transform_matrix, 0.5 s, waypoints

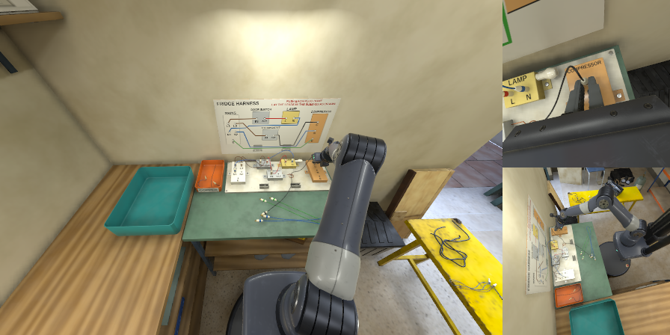R 727 -223 69, 57 1 -82, 3 -100 0, 10. Base. Head 0 45. Camera 23 153 728, 71 0 -71, 0 -100 0
matrix: 0.824 0.026 0.566 0.727 0.021 -1.000 0.015 -0.223 0.567 -0.001 -0.824 0.069; gripper: 0.010
base: 0.000 0.000 0.000
head: 0.000 0.786

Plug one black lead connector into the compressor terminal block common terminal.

matrix: 0.809 0.026 0.587 0.726 0.021 -1.000 0.015 -0.223 0.587 0.000 -0.810 0.056; gripper: 0.000
head: -0.003 0.786
